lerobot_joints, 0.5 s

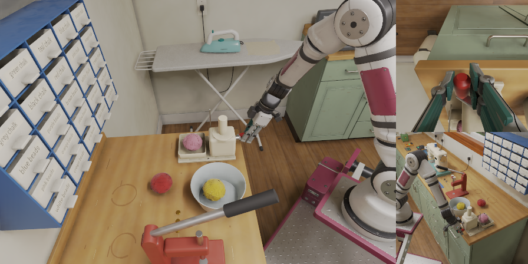R joints 91 27 -14 124 59 30 -109, 254 -473 44, 28 -28 -92, 71 70 0, 23. Torso joints 399. Camera 856 -101 724, -49 -54 -68, -69 72 -7
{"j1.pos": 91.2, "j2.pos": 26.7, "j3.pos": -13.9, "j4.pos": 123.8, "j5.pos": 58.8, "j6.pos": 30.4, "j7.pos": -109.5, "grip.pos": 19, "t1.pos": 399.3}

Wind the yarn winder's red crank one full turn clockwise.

{"j1.pos": 91.8, "j2.pos": 26.8, "j3.pos": -8.2, "j4.pos": 131.4, "j5.pos": 71.7, "j6.pos": 23.2, "j7.pos": -120.8, "grip.pos": 7, "t1.pos": 399.0}
